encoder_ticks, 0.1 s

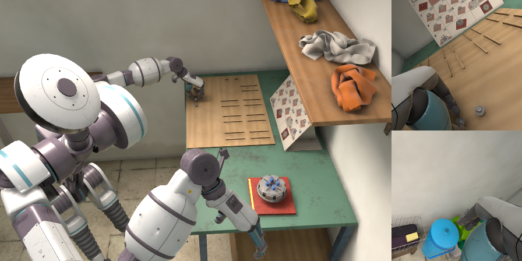R joints 108 14 -58 105 52 -113 70, 687 100 458, 0 1 -100, 100 0 0, 119, tips 21 -14 152, 30 130 154, 6 130 155. L joints -45 15 79 90 91 -54 -37, -163 859 38, -1 -1 -100, -73 -68 1, 10, tips 22 -36 153, 24 -79 155, 9 -54 93. Torso joints 475. Base. Camera 959 -336 1351, -50 52 -69, 75 66 -4
3278,2212,1384,3240,2635,757,2847,119,21,-14,152,30,130,154,6,130,155,1532,2215,2951,3071,3080,1429,1626,10,22,-36,153,24,-79,155,9,-54,93,475,0,0,2048

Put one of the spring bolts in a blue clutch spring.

3278,2212,1384,3240,2636,757,2847,119,21,-14,152,30,130,154,6,130,155,1533,2215,2951,3071,3079,1430,1625,7,22,-39,153,24,-77,155,8,-54,94,475,0,0,2048
